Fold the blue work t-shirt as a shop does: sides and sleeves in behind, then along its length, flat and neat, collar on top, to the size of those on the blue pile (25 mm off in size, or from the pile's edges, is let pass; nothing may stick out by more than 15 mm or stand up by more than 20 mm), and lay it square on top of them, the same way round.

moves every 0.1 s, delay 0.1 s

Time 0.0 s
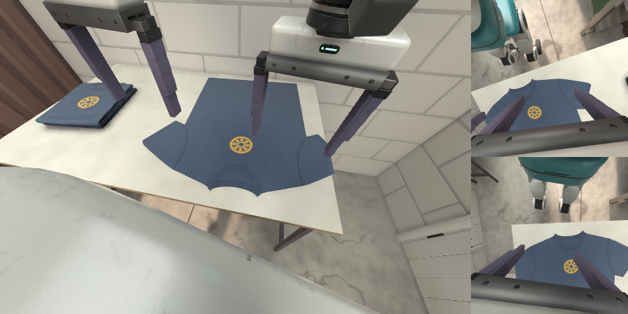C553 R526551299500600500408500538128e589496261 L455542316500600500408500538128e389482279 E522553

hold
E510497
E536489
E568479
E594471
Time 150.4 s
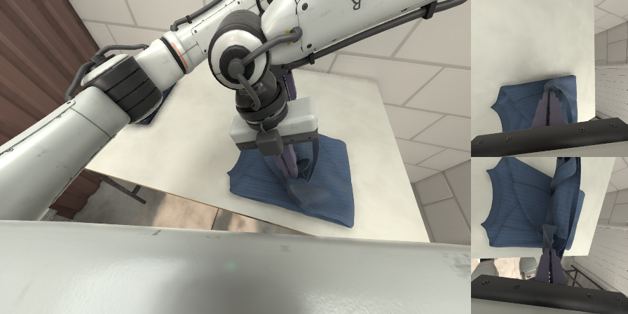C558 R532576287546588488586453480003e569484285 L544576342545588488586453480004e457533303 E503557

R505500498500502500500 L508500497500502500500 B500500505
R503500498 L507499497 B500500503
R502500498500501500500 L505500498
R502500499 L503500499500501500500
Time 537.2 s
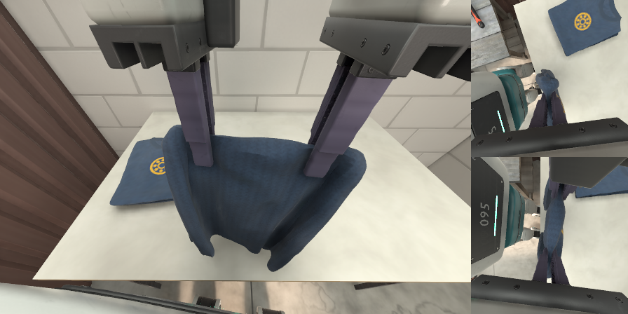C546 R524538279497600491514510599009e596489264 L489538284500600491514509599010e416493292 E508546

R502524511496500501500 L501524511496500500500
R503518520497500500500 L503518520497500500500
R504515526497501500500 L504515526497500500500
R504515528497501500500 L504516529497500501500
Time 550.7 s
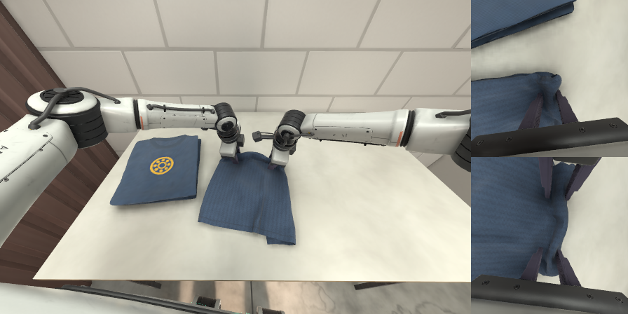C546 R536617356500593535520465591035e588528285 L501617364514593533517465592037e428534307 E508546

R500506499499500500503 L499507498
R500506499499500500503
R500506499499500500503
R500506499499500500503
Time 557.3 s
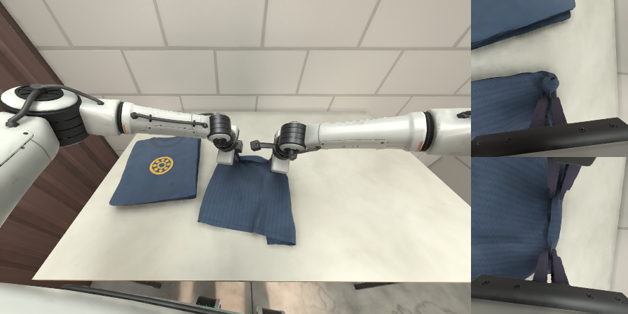C546 R536610352504587549519451585008e592522282 L500610360517587546517451586009e420530305 E508546

R499470500502499499500 L500470500501501501500
R500470499 L500471499502501500500e495481497
R499469497502499499500 L499470498e495483497
R499470496 L499469496502500500500e493484496
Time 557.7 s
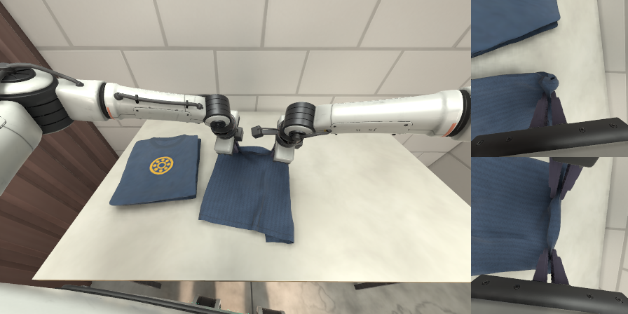C546 R536597352504586551517449584007e594515280 L500597359517586548518450585009e419523304 E508546

R498471496502500499500 L499469496503500500500
R498470495502500499500 L499470496503500500500
R498470495502500499500e501481493 L498470495502500500500
R498470495503500499500 L498470495503501500500
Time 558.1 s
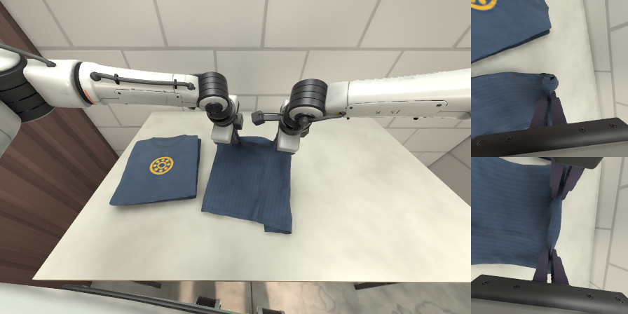C546 R535583350505584554516446583007e595508277 L499584357517585551518447583009e416516302 E508546

R498470496503499498500 L498470496504501500500
R498470496504499498500 L498471496504500500500
R498470497505499498500 L498470497505499500500
R497470497505499498500 L497470497505500500500e496483493
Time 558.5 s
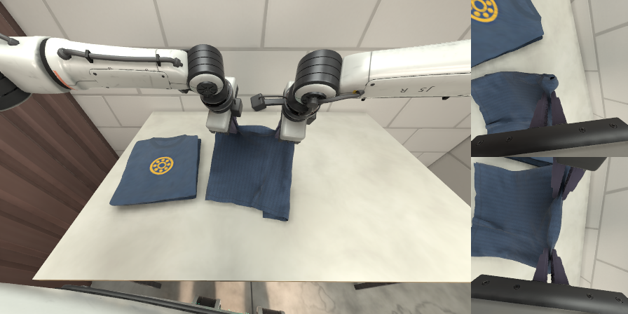C546 R534570348506581559514441580007e595502274 L498570355517581556518442579009e413511300 E508546

R497470497505499498500 L497470497505500500500
R497470497505499498500 L497470497505500500500
R496470498505499498500 L497470497505500500500
R496471499504499498500 L497470498506500500500
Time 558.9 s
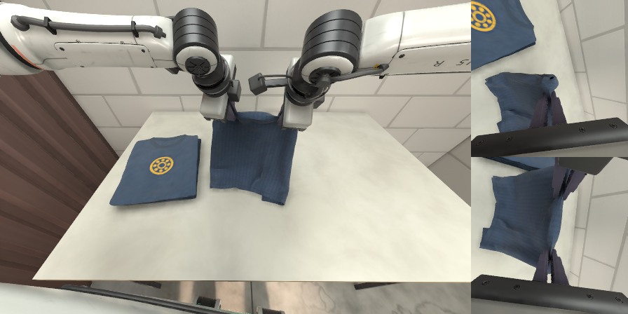C546 R533558347507577564511436576007e595497272 L497559354517577561519437575009e412506298 E508546

R496470500505499498500e496485493 L496470499506499500500
R497469501505499498500e497485492 L496470499506499499500
R496470501505499499500e498488492 L496469499506500500500
R496471501506499499500 L496470500506500500500
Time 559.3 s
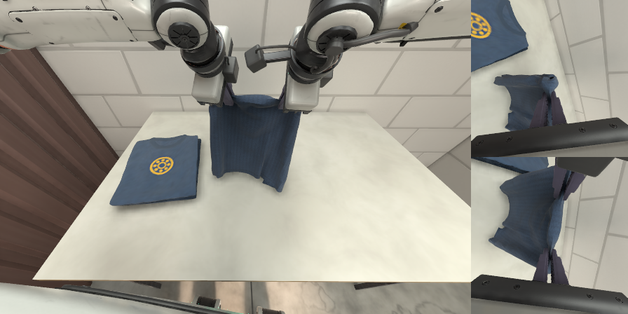C546 R531544347508571570508430571007e593490268 L495544353517571568518430569009e409500294 E508546

R496470501506499499500 L496470500505499499500
R495469501505499498500 L495470500505499499500
R495470501505498498500 L495470500506499500500e496487491
R494470501506498499500 L495469501506499500500
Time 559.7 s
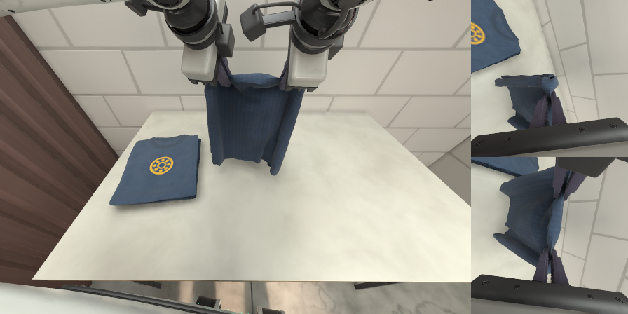C546 R529530347508565575505424565007e592486265 L493530353517566574516424563009e408495290 E508546

R496471501506499499500 L495470501506499499500
R496476502505499499500 L496476501505500499500
R496483501503499499500 L497483501504500500500
R498491501 L499492501
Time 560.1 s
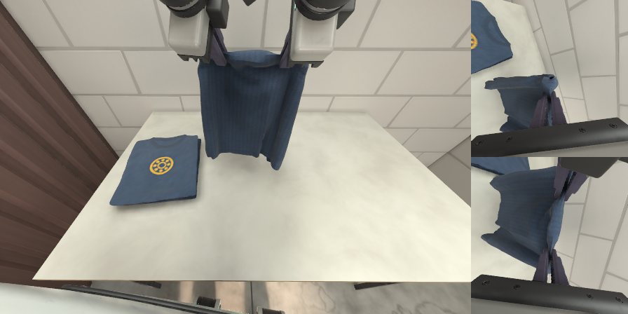C546 R527521348507560579503420560007e591483264 L491521354517561578515421559009e407493288 E508546

R500497500501500500500 L500497500
hold
hold
hold
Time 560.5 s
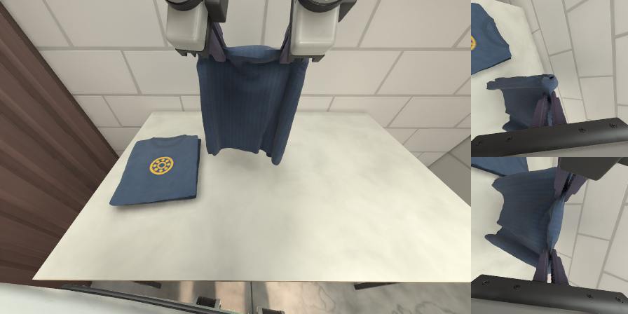C546 R527519348507560580503420560007e590483263 L491519354517560578516420558009e407492288 E508546

hold
hold
hold
B500500501
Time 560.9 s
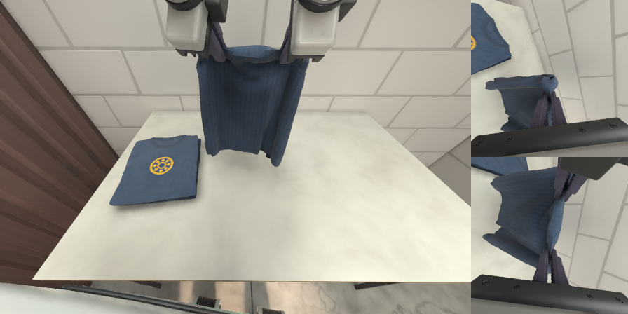C546 R527519348507560580503420560007e590483263 L491519354517560578516420558009e407492288 E508546

B500500509
B500500523
B500500538
R498500500 L498500500 B500500550
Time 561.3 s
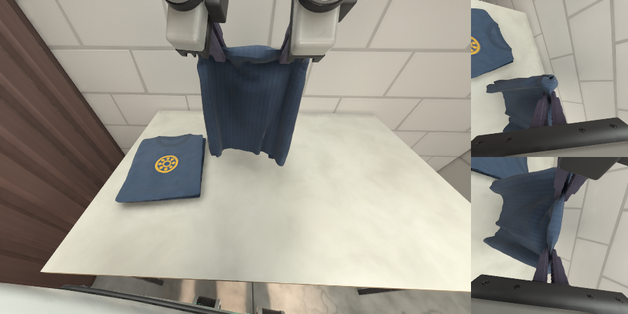C546 R527519348507560580503420560007e590483263 L491519354517560578516420558009e407492288 E508546

R498500500 L498500500 B500500560
B500500567
R499499500 L499499500 B500500571
B500500570
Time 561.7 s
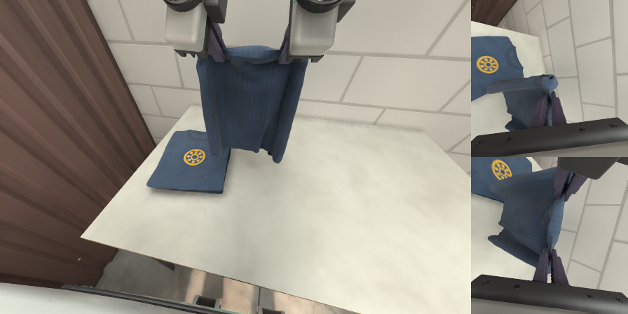C546 R526520348507560580503420560007e590483263 L491520354517560578516420558009e406492288 E508546

B500500566
B500500559
B500500549
B500500536
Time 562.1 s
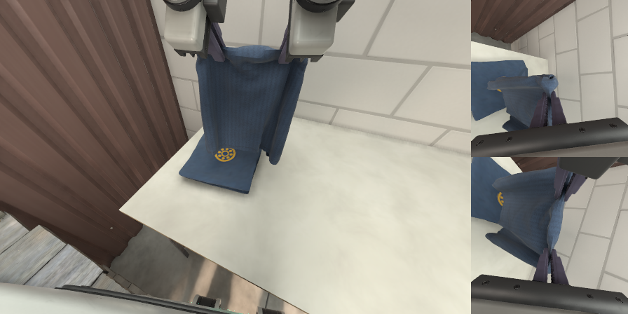C546 R526519348507560580503420560007e590483263 L490519354517560578516420558009e406492288 E508546

R501500500 L501500499 B500500521
R502500500 L502500499
hold
R502500499
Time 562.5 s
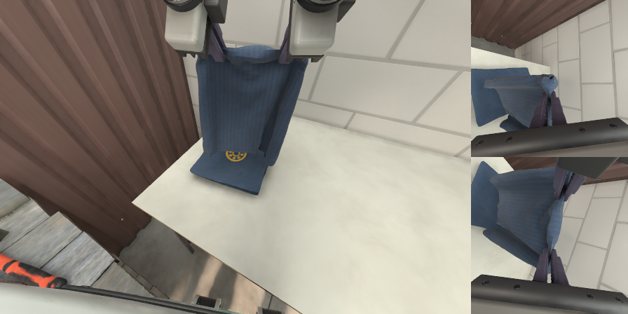C546 R527519348507559580503420559007e590483263 L491519354517560578516420558009e406492288 E508546

hold
hold
hold
hold
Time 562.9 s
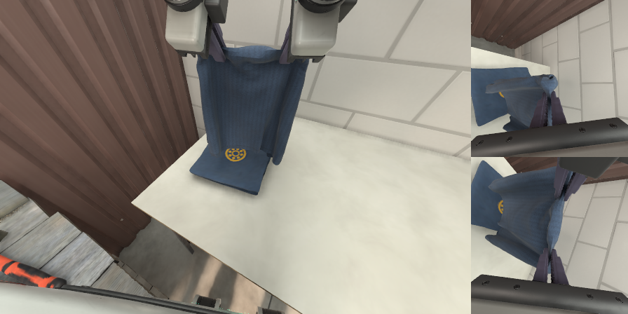C546 R527519348507559580503420559007e591483263 L491519354517560578516420558009e407492288 E508546

hold
hold
hold
hold
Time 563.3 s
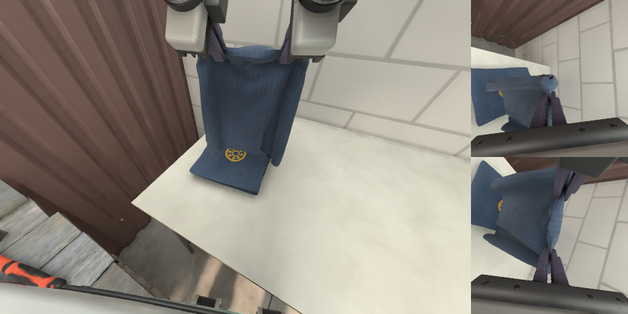C546 R527519348507560580503420559007e591483263 L491519354517560578516420558009e407492288 E508546

hold
hold
hold
hold
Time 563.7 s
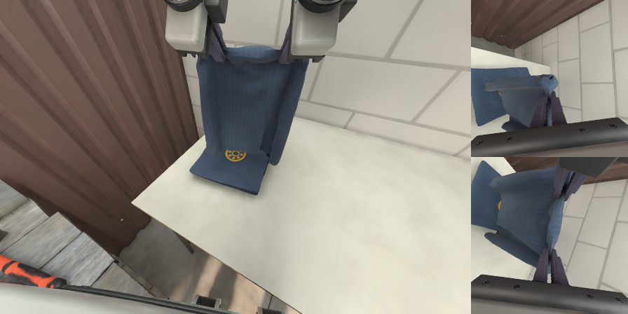C546 R527519348507560580503420559007e591483263 L491519354517560578516420558009e407492288 E508546

hold
hold
hold
hold
